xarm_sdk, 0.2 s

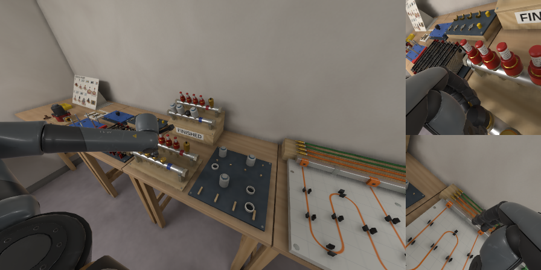R 401 -365 403, -1 0 -100, 100 0 -1, 96, tips 17 -13 122, 29 106 123, 6 107 125, -18 107 121. L 496 437 122, -5 -7 -100, -52 -85 8, 29, tips 16 -23 123, 26 -69 125, 6 -69 124, -14 -43 56. Base. Head 22 36. Camera 131 33 575, 75 30 -58, 37 -93 0
right.set_servo_cartesian([401.1, -364.6, 403.3, -179.6, 0.1, 90.0])
right.set_gripper_position(850)
right.move_thumb(16.9, -12.7, 121.9)
right.move_index(29.1, 106.0, 123.5)
right.move_middle(5.6, 107.0, 124.6)
right.move_ring(-18.0, 106.8, 121.1)
left.set_servo_cartesian([496.4, 437.2, 122.0, 175.3, 0.5, -31.2])
left.set_gripper_position(261)
left.move_thumb(16.4, -22.7, 123.2)
left.move_index(25.5, -68.9, 124.9)
left.move_middle(5.6, -68.5, 124.1)
left.move_ring(-13.5, -42.6, 56.2)
base.move(0.0, 0.0, 0.0)
head.move(22.0, 35.6)

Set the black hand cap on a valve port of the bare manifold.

right.set_servo_cartesian([401.1, -364.7, 403.3, -179.6, 0.1, 90.0])
left.set_servo_cartesian([496.2, 437.1, 115.9, 175.3, 0.4, -31.3])
left.set_gripper_position(132)
left.move_thumb(18.3, -36.9, 120.2)
left.move_index(24.5, -60.3, 122.9)
left.move_middle(5.6, -62.6, 122.1)
left.move_ring(-13.3, -41.9, 56.9)
